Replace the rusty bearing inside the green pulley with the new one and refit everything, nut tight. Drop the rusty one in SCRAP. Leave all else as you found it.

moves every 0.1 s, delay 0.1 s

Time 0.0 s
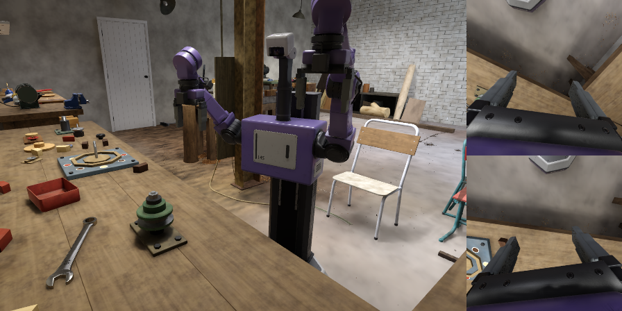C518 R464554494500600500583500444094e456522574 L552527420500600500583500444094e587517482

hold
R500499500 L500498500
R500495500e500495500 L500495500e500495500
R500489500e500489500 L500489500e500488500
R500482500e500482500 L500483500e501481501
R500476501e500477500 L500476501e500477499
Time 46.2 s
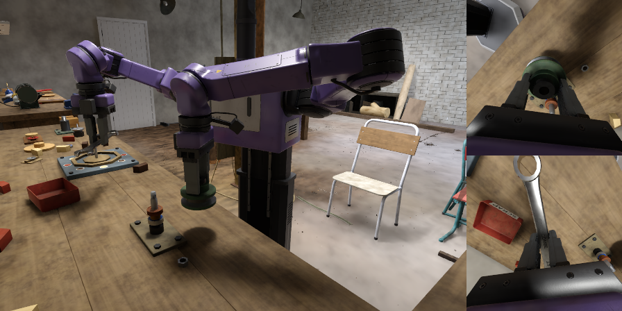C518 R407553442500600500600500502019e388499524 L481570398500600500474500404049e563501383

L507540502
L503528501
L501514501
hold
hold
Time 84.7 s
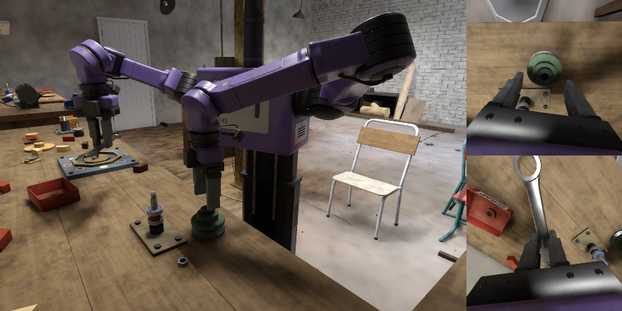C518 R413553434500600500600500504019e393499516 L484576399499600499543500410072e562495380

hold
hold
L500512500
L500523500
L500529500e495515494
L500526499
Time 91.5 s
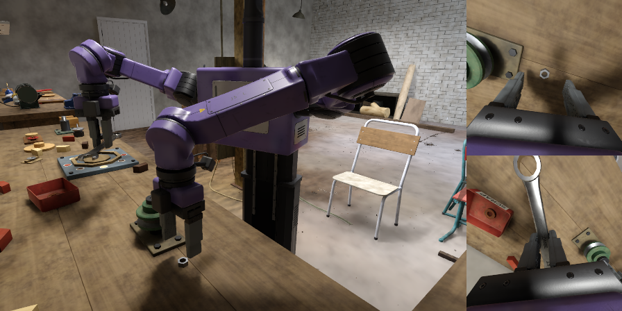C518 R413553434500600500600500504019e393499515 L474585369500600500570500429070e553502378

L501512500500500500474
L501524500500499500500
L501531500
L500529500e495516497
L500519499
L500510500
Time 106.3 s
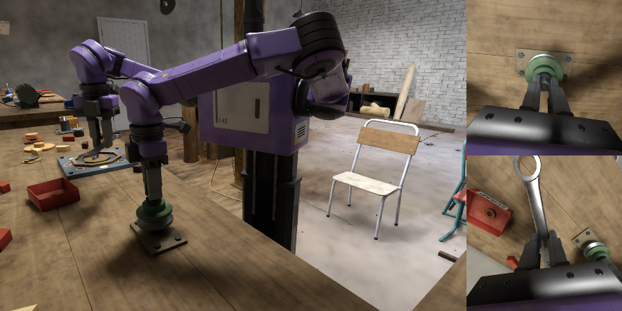C518 R414553434500600500600500504019e393499516 L455571395500600500542500409018e536495386

L499500500500577500500e504529488
L499500501500577500500
L499500501500577500500e503529491
L499500501500576501500
L499500501500576501500e501526494
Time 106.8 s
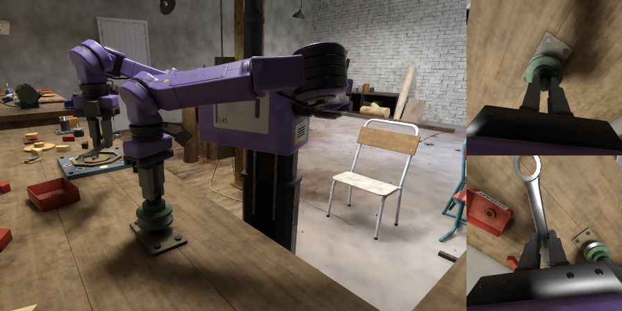C518 R414553434500600500600500504019e393499516 L455571395500600500437500422018e538506381

L499500501500577501500e501526495
L499500501500577501500e500528496
L499500501500577501500
L500500501500576500500e500528498
L500500501500576501500
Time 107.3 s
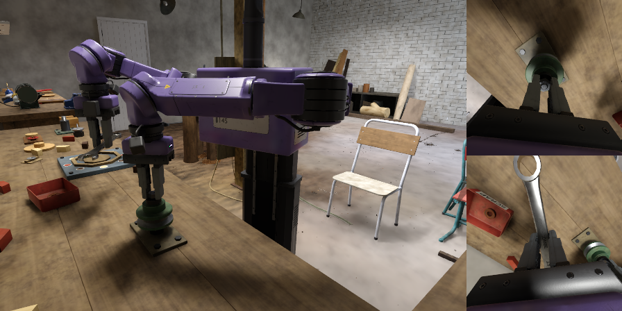C518 R413553434500600500600500504019e393499516 L455571395500600500403500522018e538517379

L500500501500577501500e499527500
L500500501500577501500e499527501
L500500501500577500500
L500500501500577500500e496527504
L500500501500575500500
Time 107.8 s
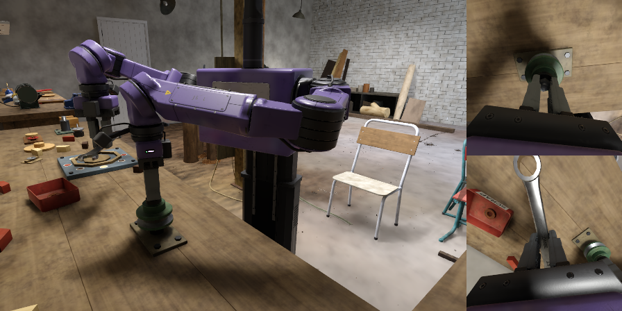C518 R413553434500600500600500504019e393499516 L455571395500600500477500597018e537528379

L500500501500565501500
L500500500500552501500e496520505
L500500500500533500500
L500500500500517500500
hold
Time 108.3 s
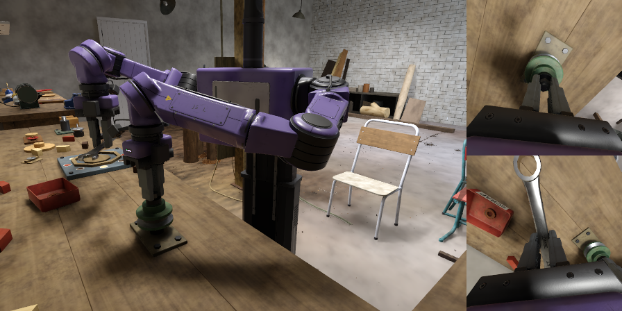C518 R413553434500600500600500504019e393499516 L455571395500600500557500582018e535537381

hold
hold
hold
L500500500500500501511
hold
hold
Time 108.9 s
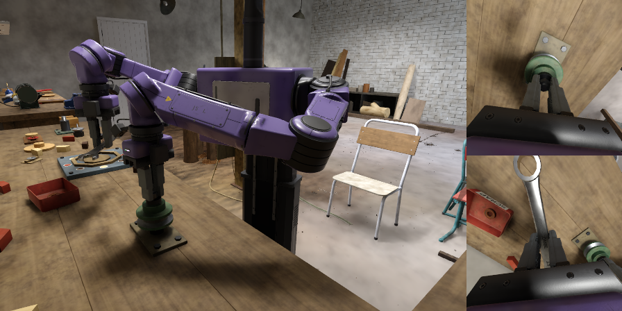C518 R414553434500600500600500504019e393499516 L455571395500600500564500577026e535537381

L501500500500500500500
L501500501500493500500
L500500501500480500500
L500499500500462500500
L500499500500444500500e502481496
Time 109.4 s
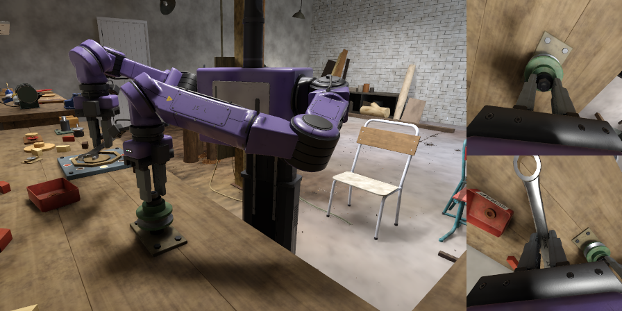C518 R413553434500600500600500504019e393499516 L455571395499600500554501584029e536537381

L500499500500432500500
L501500500501426500500e504478496
L501500500501424500500
L501500500501423500500e503477497
L500499500500423500500
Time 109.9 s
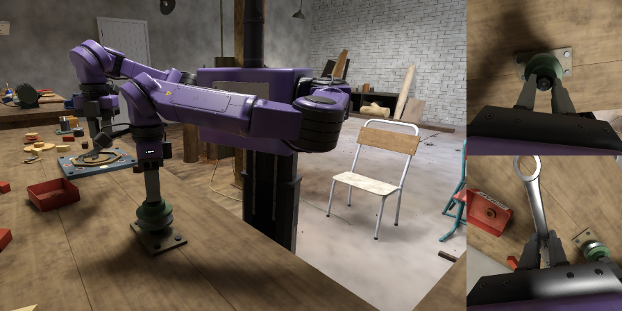C518 R413553434500600500600500504019e393499516 L455571395500600500469500595029e537527379

L500499500500423500500e502474500
L500499500500424500500
L500500500500424500500e501475502
L500500500500424500500
L500500500500423500500e500476504
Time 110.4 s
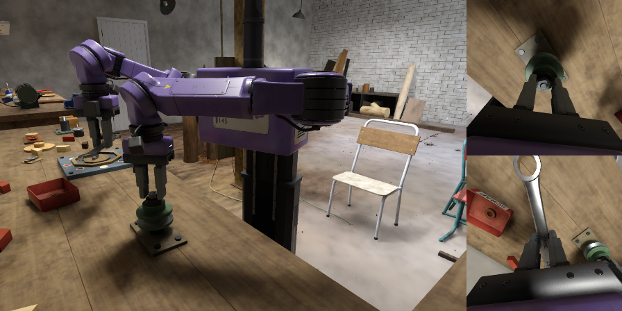C518 R413553434500600500600500504019e393499516 L455571395500600500401500514029e538516379

L500499500500423500500
L501499500501423501500e500476505
L501499500501423501500
L501500500501424500500e498475508
L500500500500424500500e496475510
